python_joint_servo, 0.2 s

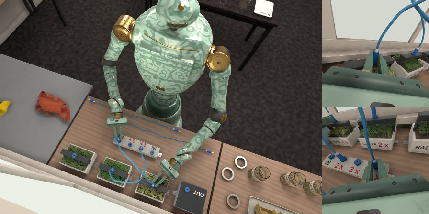R joints 5 26 -32 105 16 -36 27, 484 -131 71, 79 38 -49, 43 -90 0, 14. L joints 34 26 -45 69 34 7 1, 649 155 132, 89 -45 -11, -45 -89 1, 14. Torso joints 382. Base. Camera 747 139 1226, -43 -8 -90, -34 94 7
right.servo_j([0.095, 0.460, -0.557, 1.834, 0.281, -0.630, 0.477])
right.gripper.move(0.014)
left.servo_j([0.589, 0.445, -0.780, 1.207, 0.593, 0.117, 0.023])
left.gripper.move(0.014)
torso.move(0.382)
base.move(0.000, 0.000, 0.000)

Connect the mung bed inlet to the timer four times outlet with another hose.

right.servo_j([0.098, 0.459, -0.557, 1.835, 0.283, -0.634, 0.477])
right.gripper.move(0.000)
left.servo_j([0.590, 0.449, -0.779, 1.212, 0.601, 0.103, 0.032])
left.gripper.move(0.005)
